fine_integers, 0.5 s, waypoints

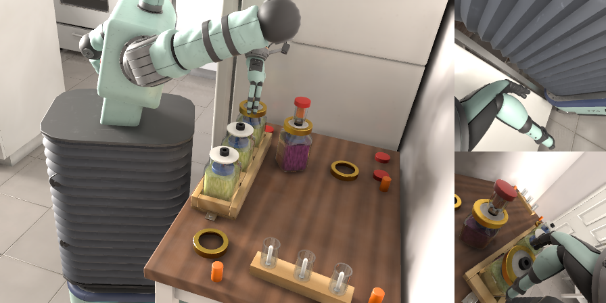R 355 -133 971, 0 0 -100, -19 -98 0, 81, tips 13 -10 103, 18 89 104, 3 89 105. L 53 286 513, 0 0 -100, -65 76 0, 81, tips 13 10 103, 18 -89 104, 3 -89 105. Base. Camera 183 -1212 1521, 9 83 -55, 100 -5 8
35488,-13260,97146,31252,-2952,12,8060,1261,-1025,10329,1814,8913,10395,295,8934,10524,5265,28564,51276,10803,-29493,43,8060,1270,1029,10332,1783,-8899,10427,341,-8949,10526,0,0,0

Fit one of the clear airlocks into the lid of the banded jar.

35426,-13197,95844,31197,3846,-52,8060,1290,-1022,10365,1807,8888,10410,297,8918,10520,5276,28555,51282,10802,-29489,16,8060,1268,1024,10334,1784,-8896,10429,341,-8945,10527,1,22,4
